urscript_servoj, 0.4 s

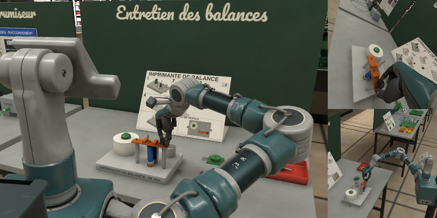R joints 116 50 -104 100 96 -57 18, 582 -119 146, 1 1 -100, 84 55 1, 14, tips 15 26 124, 15 68 126, 7 44 74, -10 40 66, -22 39 60. Torso joints 558. Base. Camera -319 -221 572, 94 11 -33, 11 -99 0
servoj([2.0184, 0.8714, -1.8072, 1.7408, 1.6777, -1.0023, 0.3152])
rq_move(217)
set_thumb([0.015, 0.026, 0.124])
set_index([0.015, 0.068, 0.126])
set_middle([0.007, 0.044, 0.074])
set_ring([-0.010, 0.040, 0.066])
set_little([-0.022, 0.039, 0.060])
set_torso([0.558])
set_base([0.000, 0.000, 0.0000])

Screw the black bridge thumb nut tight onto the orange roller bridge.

servoj([2.1038, 0.7992, -1.8961, 1.8343, 1.4033, -1.1466, 1.0076])
rq_move(255)
set_thumb([0.016, 0.040, 0.120])
set_index([0.017, 0.052, 0.121])
set_middle([0.007, 0.044, 0.069])
set_ring([-0.010, 0.040, 0.061])
set_little([-0.020, 0.039, 0.055])
set_base([0.000, 0.000, -0.0002])
